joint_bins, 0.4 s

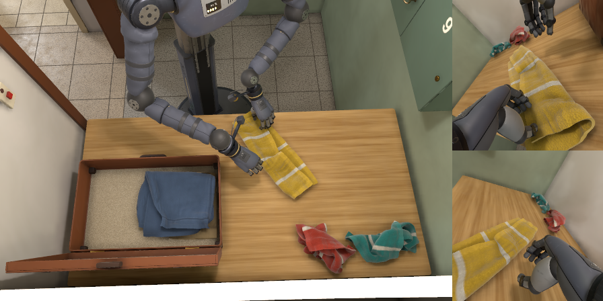R joints 10 24 -34 90 32 -47 10, 481 -108 103, -8 19 -98, 92 38 0, 34, tips 15 22 124, 21 71 125, 4 71 125, -12 72 122, -28 74 109. L joints 12 22 -79 90 -24 -65 93, 336 37 21, 2 -5 -100, -100 -4 -2, 34, tips 15 -22 124, 21 -71 125, 4 -71 125, -12 -72 121, -28 -74 109. Torso joints 934. Base. Camera 813 -416 1402, -30 18 -94, 55 83 -2

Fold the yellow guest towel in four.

128 127 128 128 127 128 129 90 128 128 128 128 128 128 128 128 128 128 128 128 128 128 128 128 128 128 127 128 129 128 70 128 125 128 128 130 128 128 132 128 128 132 128 128 132 128 128 128 128 128
